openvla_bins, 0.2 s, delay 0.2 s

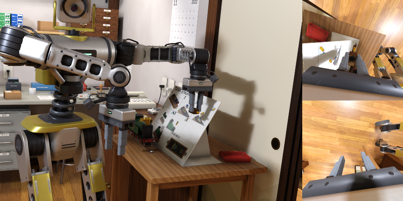R -103 136 1091, -7 98 19, -66 -19 72, 50. L 176 32 1522, -7 98 18, -90 2 -44, 23. Base. Camera 537, 7 -98 -19

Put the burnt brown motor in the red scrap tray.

128 128 128 128 128 128 117 156 109 140 128 128 128 0 128 128 128
